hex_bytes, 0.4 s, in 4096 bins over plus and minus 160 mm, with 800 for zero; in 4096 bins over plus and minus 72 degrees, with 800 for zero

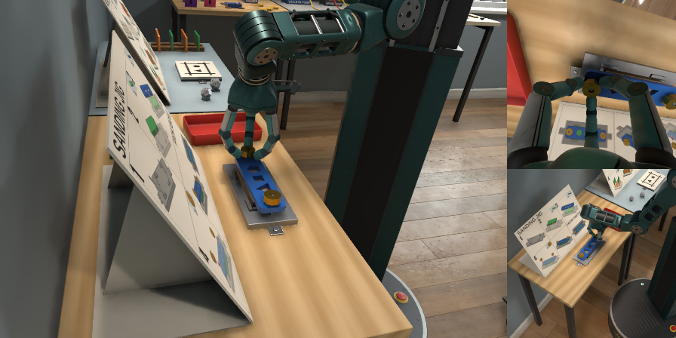R 22 376 707, 0 100 -1, -2 -1 -100, 29, tips 0 -22 152, 20 12 152, -19 11 152. Base. Camera 432, 5 51 86, 100 -9 0

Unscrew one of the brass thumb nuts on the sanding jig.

7FB8027FD805801563D8C8009876FF6306F76619C86FE66B800800800
